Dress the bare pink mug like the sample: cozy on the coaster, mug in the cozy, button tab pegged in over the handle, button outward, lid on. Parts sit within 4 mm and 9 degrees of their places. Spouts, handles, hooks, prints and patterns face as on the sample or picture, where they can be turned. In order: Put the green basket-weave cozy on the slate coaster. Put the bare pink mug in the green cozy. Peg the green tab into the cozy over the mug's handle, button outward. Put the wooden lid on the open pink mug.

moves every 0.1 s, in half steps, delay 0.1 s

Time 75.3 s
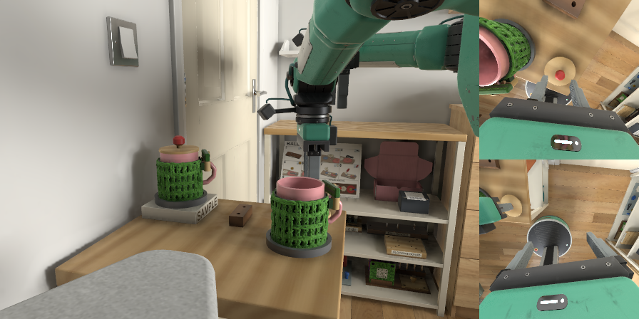C512 R556516467500600500505500600110e576478556 L533554423500600500504500600046e536474335

L502502499e500504503
hold
hold
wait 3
L502498496
hold
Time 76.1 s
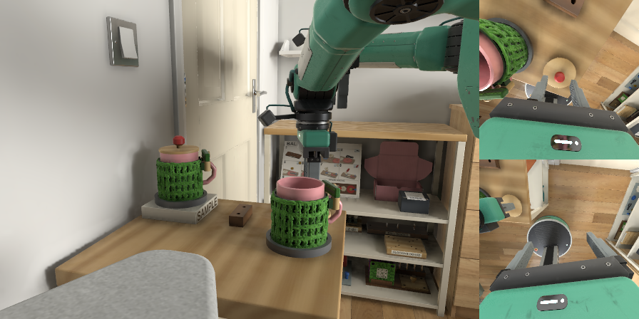C512 R556516467500600500505500600110e576479556 L533556424500600500505500600046e536474335

hold
hold
L502508499
L502518499
L503528500
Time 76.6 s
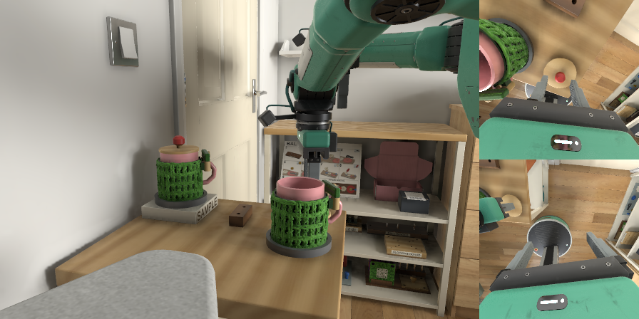C512 R556516467500600500505500600110e576479556 L533557423500600500505500600046e536475335

L503534500
L502530499
L500520497
L500510497
hold
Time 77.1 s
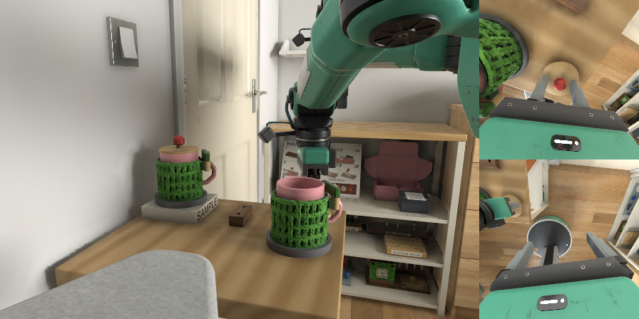C512 R556516467500600500505500600110e576479556 L533564423500600500505500600046e535480336

hold
L502498499500500500466
hold
hold
hold
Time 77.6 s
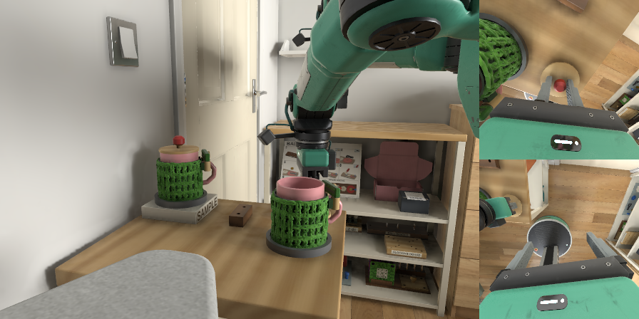C512 R556516467500600500505500600110e576479556 L533565423500600500505500600023e535480336

L503498497
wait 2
L502498499
hold
L502496499
L502486499
L502472499
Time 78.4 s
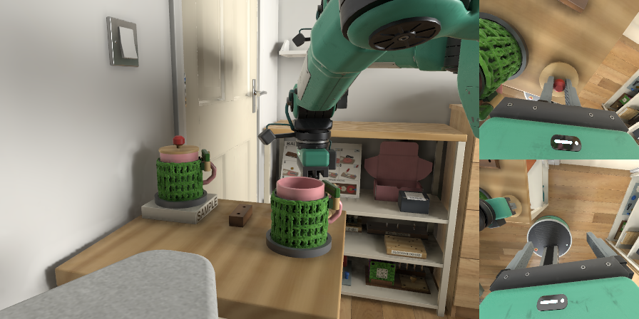C512 R556516467500600500505500600110e576479556 L533565423500600500505500600023e535480336

L501450494
L498428491e506454485
L495412481
L491404471
L487410456
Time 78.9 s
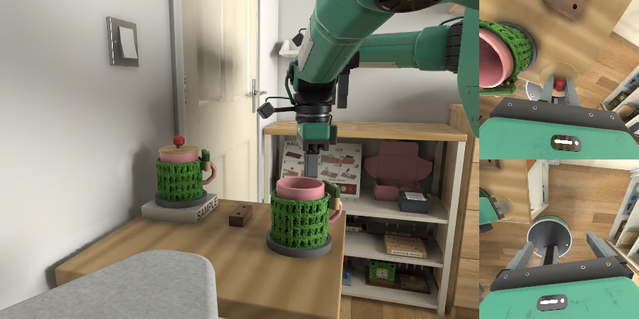C512 R556516467500600500505500600110e576479556 L532550421500600500505500600023e537471332

L481418443
L477432428e527466433
L473446418e532472429
L473468418
L477490425
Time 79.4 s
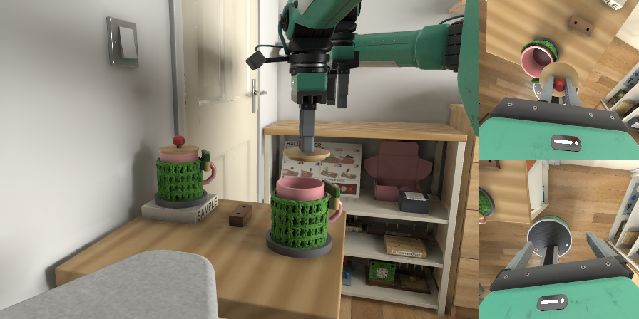C512 R556516467500600500505500600110e576478556 L527530405500600501505499600023e544460315

L483504449
L493510472
L498508488
hold
hold
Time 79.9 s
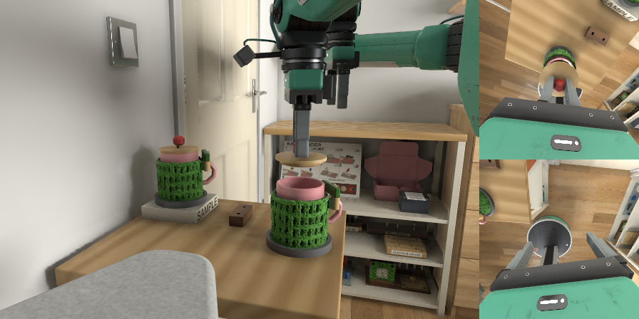C512 R556516467500600500505500600110e576478556 L523530393500600500505500600023e549462305

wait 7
L501498502
hold
hold
hold
L502504499
L503514500
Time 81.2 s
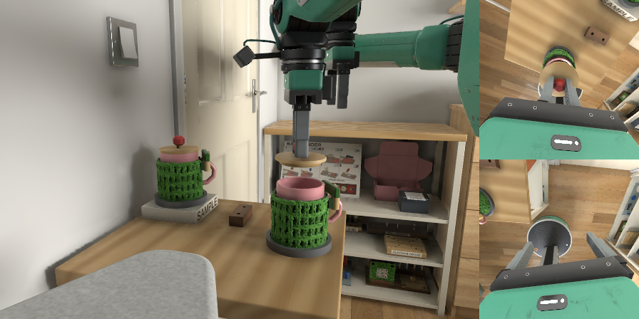C512 R556516467500600500505500600110e576478556 L523530394500600500505500600023e548462306

L503526500
L503532500
L503528500
L503520500
L502516499
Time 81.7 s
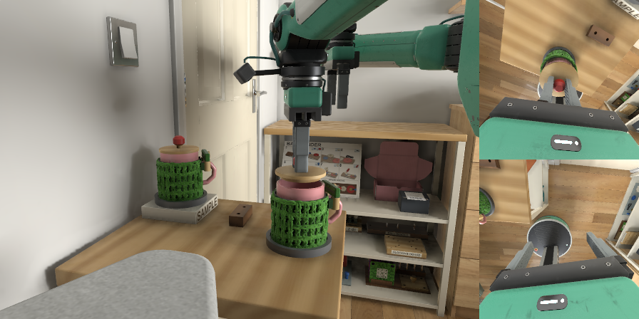C512 R556516467500600500505500600110e576478556 L523537394500600500505500600023e547466306

L502514499
L502512499
L502510499e498500501
hold
hold
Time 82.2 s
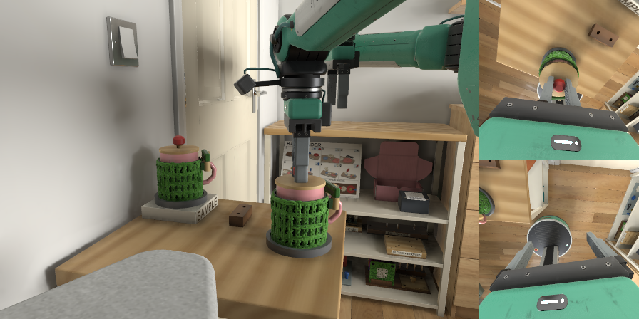C512 R556516467500600500505500600110e576478556 L523540394500600500505500600023e547467306

hold
hold
L503502500500500500517
L503500500
L502498499
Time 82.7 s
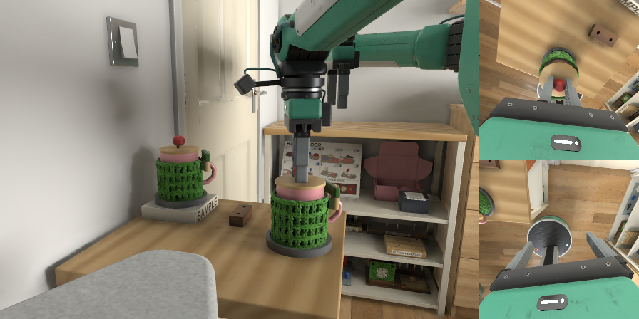C512 R556516467500600500505500600110e576478556 L523540394500600500505500600035e547467307

L502496499
L502490499
L502480499
L502462496
L502446490500500500540
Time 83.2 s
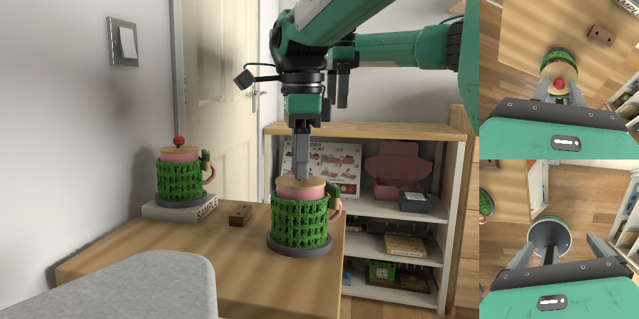C512 R556516467500600500505500600110e576478556 L523538394500600500505500600040e547466306

L499438467500500500540
L497440443500500500538
L494450424e542482444
L494460414e546486443
L495468419
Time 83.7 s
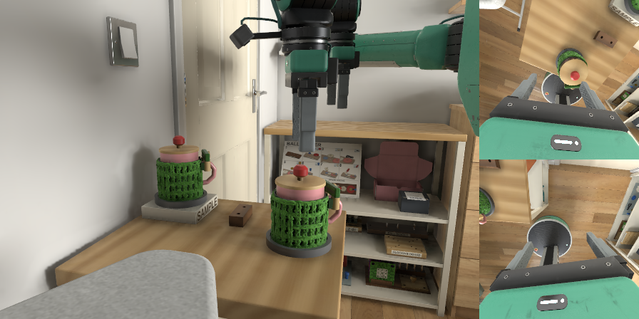C512 R556516467500600500505500600110e576478556 L522523380500600500505500600090e555460297

L495476431
L497486453
L498492470
hold
hold
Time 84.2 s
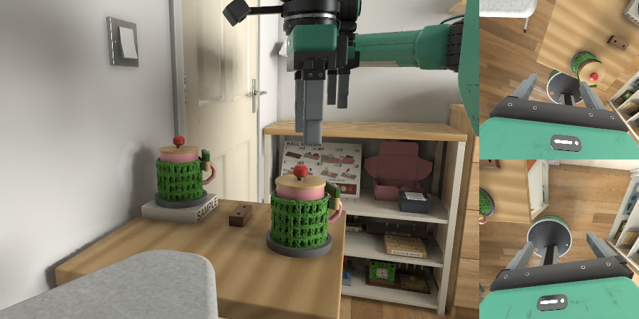C512 R556516467500600500505500600110e576478556 L520519366500600501505499600090e564460285

L503498500
hold
hold
hold
hold
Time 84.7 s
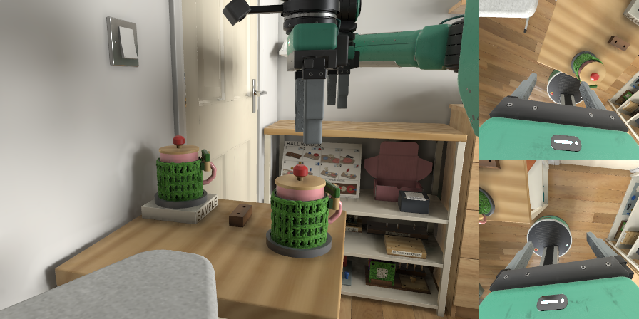C512 R556516467500600500505500600110e576478556 L521519366500600500505500600090e564460285

hold
hold
hold
hold
hold
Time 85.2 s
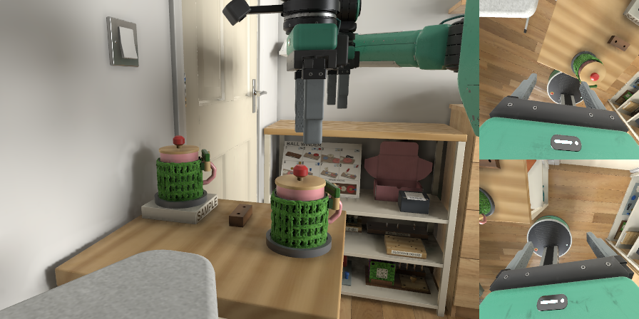C512 R556516467500600500505500600110e576478556 L521519366500600500505500600090e564460285

done
